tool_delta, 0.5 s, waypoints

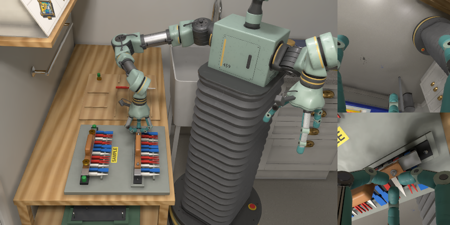R -68 940 1202, 0 100 0, 83 0 55, 17, tips 0 -17 132, 14 8 132, -14 8 132. L 390 558 755, 0 100 0, -81 0 59, 142, tips 0 82 147, 71 -41 147, -71 -41 147. Base. Camera 1818, 4 57 82, 100 -7 0

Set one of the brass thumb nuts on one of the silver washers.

R500500495500500500511t500492506i507504506m493504506 L500500500 B500500500
